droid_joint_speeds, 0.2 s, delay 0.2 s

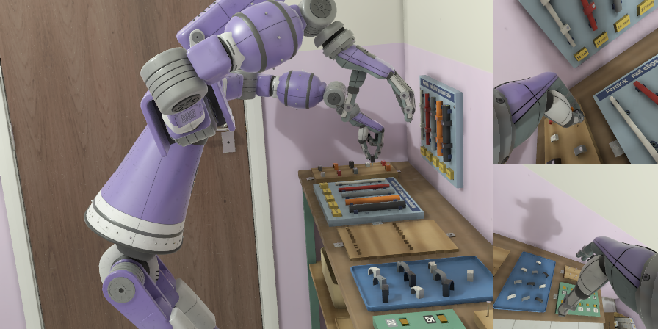R joints 41 112 9 110 96 -76 39, 422 -414 359, 0 0 -100, 96 -29 0, 96, tips 15 -12 123, 21 106 124, 4 106 125, -13 107 122. L joints 105 71 -91 85 76 -44 19, 573 425 68, 0 1 -100, -100 1 0, 1, tips 15 -34 125, 16 -57 126, 6 -44 68, -10 -40 61. Torso joints 443. Base. Camera 154 -1756 626, 1 97 -25, 100 -3 -8

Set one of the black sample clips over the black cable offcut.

[-0.01, 0.00, -0.01, 0.00, -0.01, 0.01, 0.00, 0.00, 0.000, 0.000, 0.000, 0.000, 0.000, 0.000, 0.000, 0.000, 0.000, 0.000, 0.000, 0.000, -0.01, -0.22, -0.01, 0.52, -0.60, -0.31, 0.91, 1.00, 0.000, 0.000, 0.000, 0.000, 0.000, 0.000, 0.000, 0.000, 0.000, 0.000, 0.000, 0.000, 0.003, 0.000, 0.000, 0.00]
